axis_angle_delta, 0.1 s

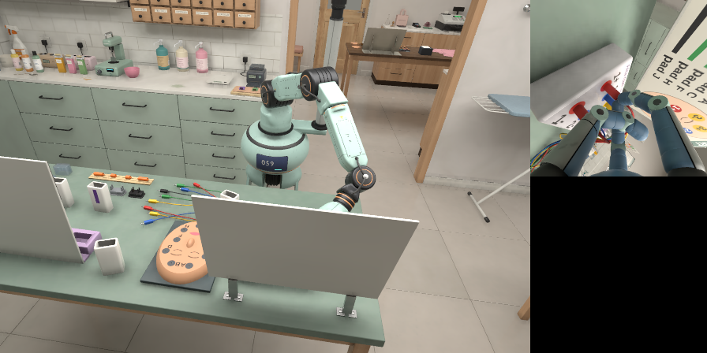R 693 170 89, 66 -51 -55, 45 -32 83, 13, tips 0 29 103, 7 4 142, -7 3 143. Base. Camera 1378 95 755, -84 -8 -54, -12 99 4

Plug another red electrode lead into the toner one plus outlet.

position: 0.1 0.0 0.3; rotation: 0.85 0.53 0.02 0.2; gripper: 0.9; thumb: 0.0 0.0 0.0; index: -1.1 -0.2 -0.6; middle: 1.1 -0.3 -0.6
base: 0.0 0.0 0.0
